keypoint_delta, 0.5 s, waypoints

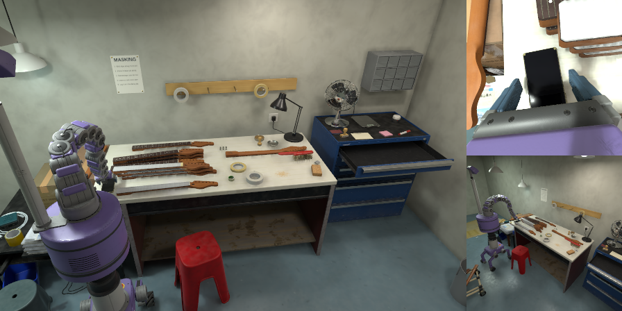R -834 1221 1655, -12 83 54, 97 -1 23, 94. Base. Camera 1256, 0 52 85, 100 0 0

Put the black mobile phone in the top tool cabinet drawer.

R500519500499499500499501500 B500500500
